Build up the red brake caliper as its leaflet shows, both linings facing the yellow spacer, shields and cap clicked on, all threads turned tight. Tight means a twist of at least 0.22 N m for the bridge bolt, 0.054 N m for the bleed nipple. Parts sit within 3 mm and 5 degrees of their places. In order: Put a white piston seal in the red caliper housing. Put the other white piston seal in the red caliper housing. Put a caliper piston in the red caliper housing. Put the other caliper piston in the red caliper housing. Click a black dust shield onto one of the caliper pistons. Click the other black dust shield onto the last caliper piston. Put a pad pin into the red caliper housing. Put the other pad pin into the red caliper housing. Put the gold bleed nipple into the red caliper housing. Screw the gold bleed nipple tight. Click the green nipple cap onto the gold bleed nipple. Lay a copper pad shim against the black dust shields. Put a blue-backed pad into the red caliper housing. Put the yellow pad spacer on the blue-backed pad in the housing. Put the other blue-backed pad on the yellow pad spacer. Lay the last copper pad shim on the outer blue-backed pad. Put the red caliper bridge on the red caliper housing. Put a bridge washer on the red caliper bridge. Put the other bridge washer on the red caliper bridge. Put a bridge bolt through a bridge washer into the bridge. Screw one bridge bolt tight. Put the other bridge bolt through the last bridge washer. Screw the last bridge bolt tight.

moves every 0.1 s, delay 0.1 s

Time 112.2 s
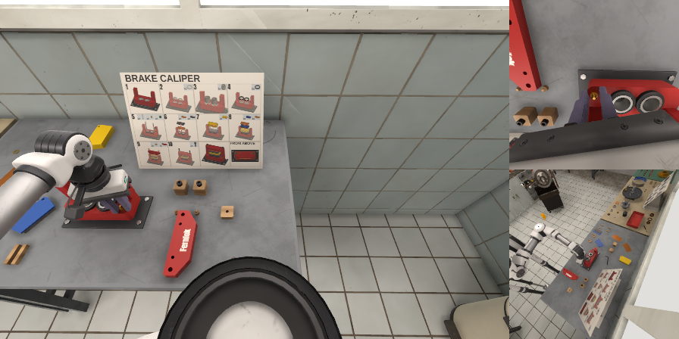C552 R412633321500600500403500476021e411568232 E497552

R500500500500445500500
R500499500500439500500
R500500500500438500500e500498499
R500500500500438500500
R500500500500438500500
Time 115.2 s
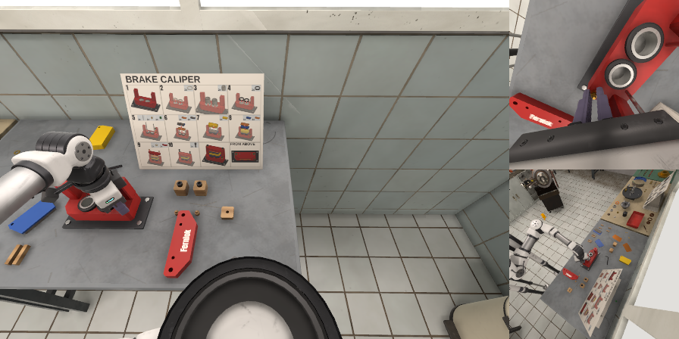C552 R413634322500600500430500572011e412557233 E497552

R500500500500553500500
R500500500500559500500
R500500500500561500500e499509498
R500500500500561500500
R500500500500561499500
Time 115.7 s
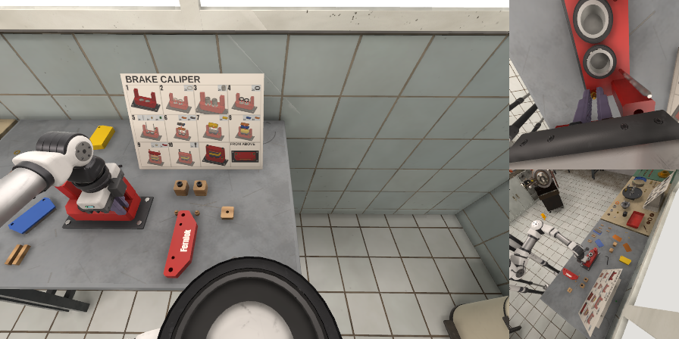C552 R413634321500600500507500600011e412560233 E497552

R500500500500561499500
R500500500500561500500
R500500500501561500500
R500500500501561499500
R500500500500561500500
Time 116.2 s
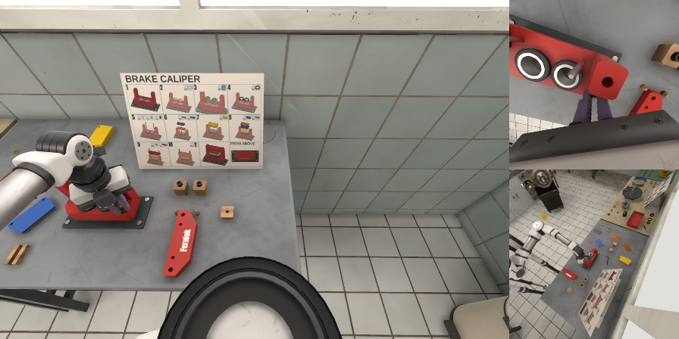C552 R413634321500600500591500541011e411563233 E497552

R500500500500561500500e499509500
R500500500500561500500
R500500500500561499500
R500500500500561499500
R500500500500561500500
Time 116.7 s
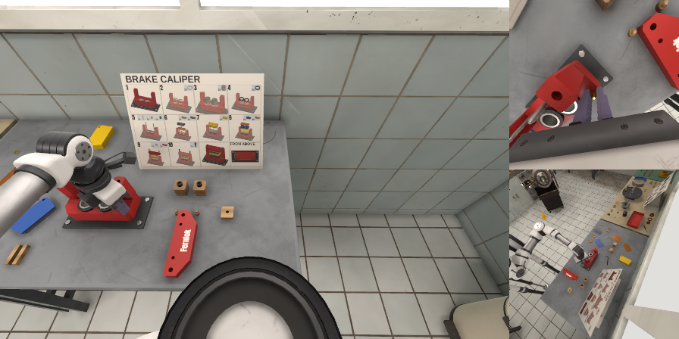C552 R412634321500600500580500440011e411566232 E497552

R500500500500561500500
R500500500500560500500
R500500500500560499500
R500500500500548499500
R500500500500526500500
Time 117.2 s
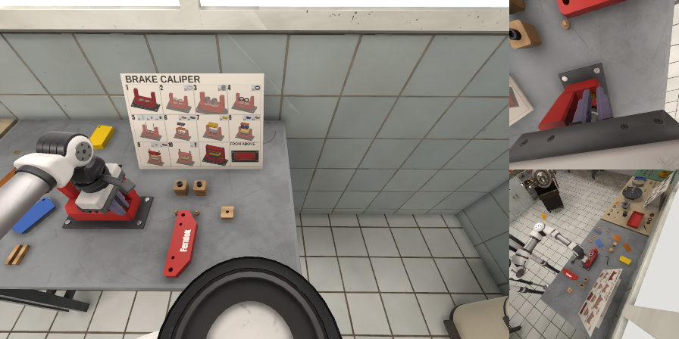C552 R412634321500600500486500401011e411567232 E497552

hold
hold
hold
R500500500500510500500
R500499500500521500500
